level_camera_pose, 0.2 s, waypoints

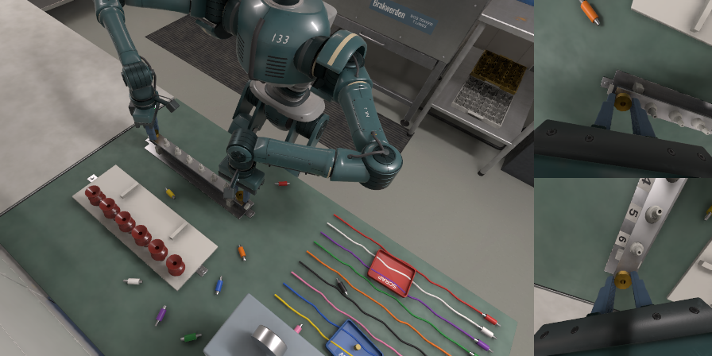R -283 763 679, 0 100 0, -1 0 -100, 27. L -6 763 469, 0 100 0, -86 0 51, 27. Base. Camera 834, 7 82 57, 100 -9 0
R429691420500600500499500400027 L499691367500600500414500551027 B500500500

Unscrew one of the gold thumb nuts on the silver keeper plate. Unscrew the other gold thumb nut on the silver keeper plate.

R429691420500600500546500411000 L499691367500600500400500504000
